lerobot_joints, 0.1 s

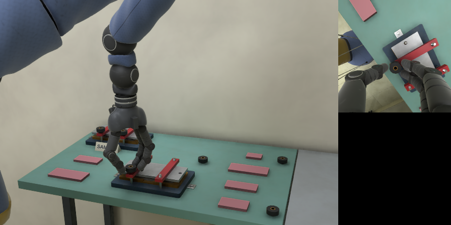R joints 118 11 -129 126 -48 5 -156, 556 7 875, 0 0 -100, 99 -12 0, 31, tips 0 -27 176, 15 26 178, -15 27 178. Torso joints 665. Base. Camera -56 -875 1376, 62 72 -31, 75 -66 -2
{"j1.pos": 118.3, "j2.pos": 11.1, "j3.pos": -129.1, "j4.pos": 125.7, "j5.pos": -48.5, "j6.pos": 5.1, "j7.pos": -156.3, "grip.pos": 21, "thumb_x.pos": 0.0, "thumb_y.pos": -27.5, "thumb_z.pos": 176.4, "index_x.pos": 15.2, "index_y.pos": 25.9, "index_z.pos": 178.3, "middle_x.pos": -15.2, "middle_y.pos": 26.7, "middle_z.pos": 178.0, "t1.pos": 665.2, "forward.pos": 0.0, "left.pos": 0.0, "turn_left.pos": 0.0}

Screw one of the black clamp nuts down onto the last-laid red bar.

{"j1.pos": 118.6, "j2.pos": 10.7, "j3.pos": -129.5, "j4.pos": 125.5, "j5.pos": -48.1, "j6.pos": 5.6, "j7.pos": -164.4, "grip.pos": 21, "thumb_x.pos": 0.0, "thumb_y.pos": -27.6, "thumb_z.pos": 176.3, "index_x.pos": 15.2, "index_y.pos": 26.0, "index_z.pos": 178.2, "middle_x.pos": -15.2, "middle_y.pos": 26.0, "middle_z.pos": 177.8, "t1.pos": 665.2, "forward.pos": 0.0, "left.pos": 0.0, "turn_left.pos": 0.0}
